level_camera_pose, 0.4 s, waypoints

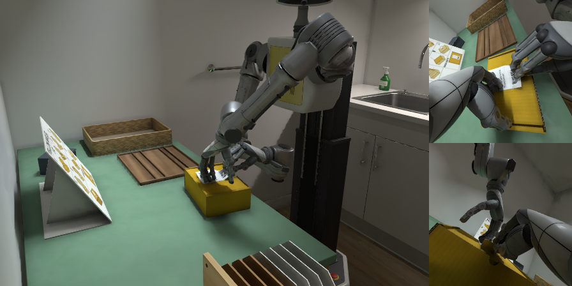R 47 489 1155, -81 50 -32, -46 -87 -19, 0, tips 17 41 134, 26 53 135, 9 57 136, -11 50 129. L 21 493 1076, 17 97 -15, 72 -22 -66, 74, tips 11 -5 134, 26 -95 135, 7 -96 135, -11 -98 131. Base. Camera 1396, 0 33 95, 100 0 0
R512622539419550468454413481000t500500500i500500500m500500500r500500500 L505623519517597485572478434074t500500500i500500500m500500500r500500500 B500500500

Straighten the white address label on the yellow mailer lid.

R513621539419550468454413482010t499494500i500510500m499508500r500508500 L506624519518597484571476434075i501499501m500499500
